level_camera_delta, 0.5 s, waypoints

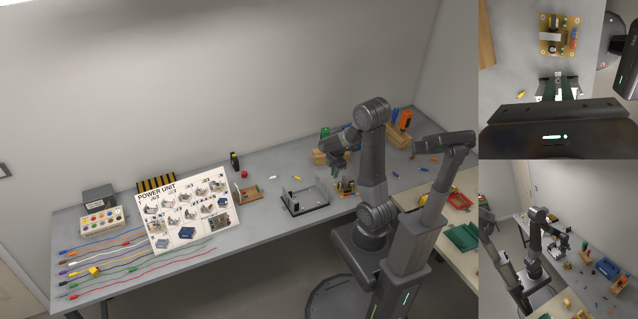R 366 1337 1320, 1 100 0, 36 0 -93, 11. Base. Camera 1470, -5 67 74, 100 8 0

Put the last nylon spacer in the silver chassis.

R397494511499498501489 B500500500
